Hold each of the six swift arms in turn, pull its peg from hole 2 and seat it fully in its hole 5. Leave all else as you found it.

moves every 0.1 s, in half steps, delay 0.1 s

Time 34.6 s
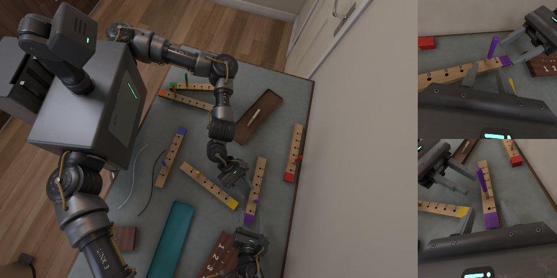C569 R547706252525556579596500470058e466640192 L546703269558552437427500432040e518658377

R503542510 L531518463500502500500
R501532508500502500500 L529516469
R501520508 L525512474
R499510504 L516508482
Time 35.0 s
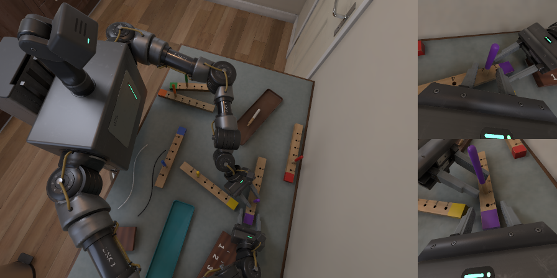C569 R547713254525556579595500470058e468644193 L552706262558552437426500433040e516659370

L508504489
R500500500 L505502496
hold
hold
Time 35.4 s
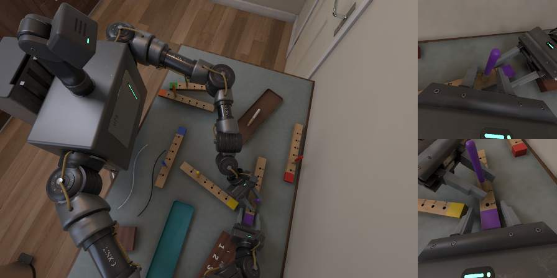C569 R547713254525556579595500470058e468645193 L553707260558552437426500433040e515659369

R500500500500500500460 L500500500500500500460
R500500500500500500460
R499500502500500500460
R499500502500500500460
R500498500500500500462
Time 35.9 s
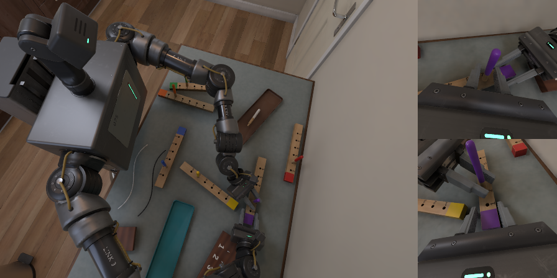C569 R547713254526556579595500469035e468645193 L554707260558552437426500433015e515659369

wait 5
L497500500
R500498500
hold
hold
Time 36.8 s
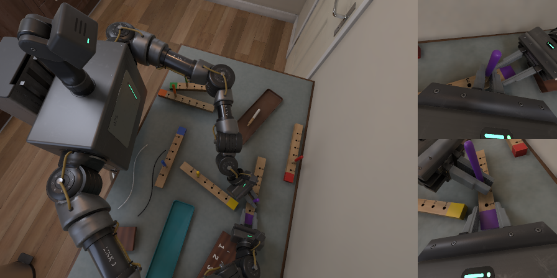C569 R547713254525556579595500470034e468644193 L554707260558551437426500433011e515659369

R500506500497500500500 L499498502
R501512498493500502500
R500514497 L499492502
R500516497 L498486499
L498476499
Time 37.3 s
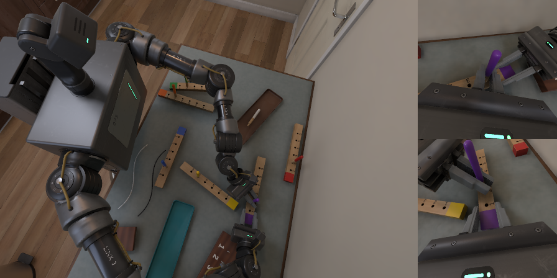C569 R547713254525557578596500470034e469644194 L553706260558552437426501433011e515659368

R500514497 L498470499
R500510497496502502500 L500474500
R501506498499502502500 L500480500
L503486500
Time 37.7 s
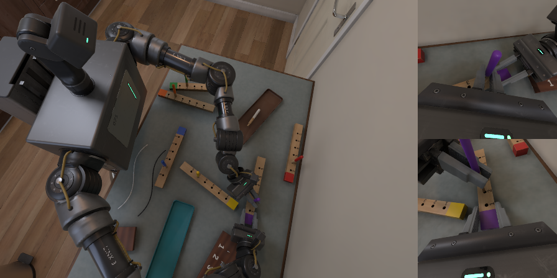C569 R547713254525557578595500470034e469644194 L553701260558552437426500433011e516656369

L503492500
hold
L500498500
hold
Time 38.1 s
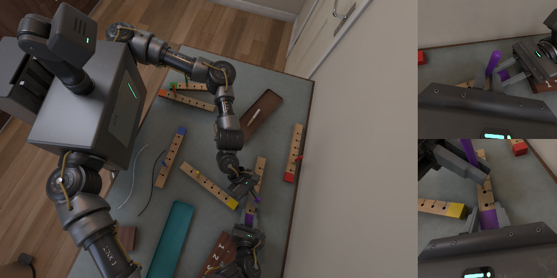C569 R547713254525557578595500470034e469644194 L553700260558552437426500433011e516656369

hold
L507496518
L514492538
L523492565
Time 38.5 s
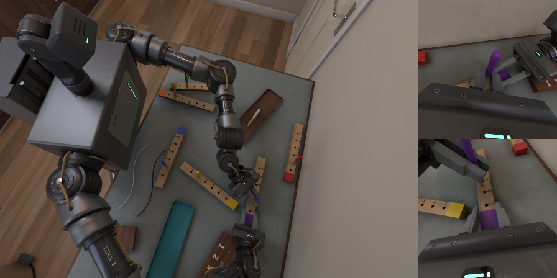C569 R547713254525557578595500470034e469644194 L554699264558551437426500433011e517655373

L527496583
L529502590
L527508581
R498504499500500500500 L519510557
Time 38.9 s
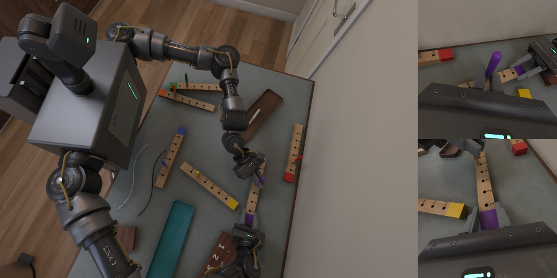C569 R547713254525557578595500470034e469644194 L560699282558551437426500433011e521655390

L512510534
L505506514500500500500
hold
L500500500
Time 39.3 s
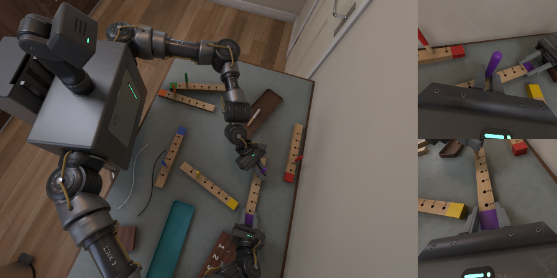C569 R547713254525557578595500470034e469644194 L562700286558551437426500433011e521655395

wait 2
L501502498
L504506495
L504508495
L501504496
L500502497
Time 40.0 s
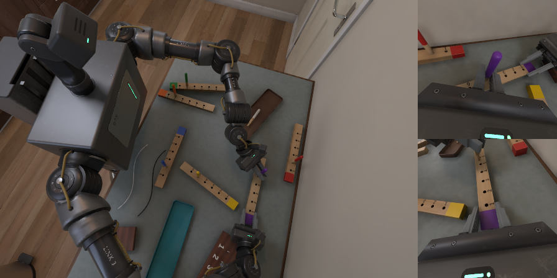C569 R547713254525557578595500470034e469644194 L562701286558551437426500433011e521656394

L500506500
L500510500
L502510501
L500510500
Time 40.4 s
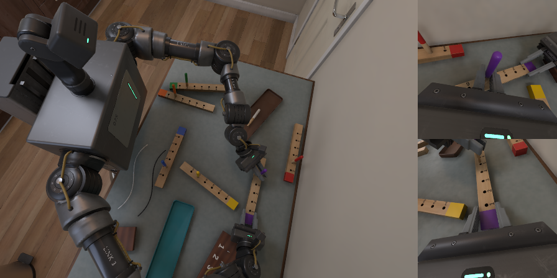C569 R547713254525557578595500470034e469644194 L562702285558551437426500433011e521657394

L500510500
L500510500
L500512500
L500512500
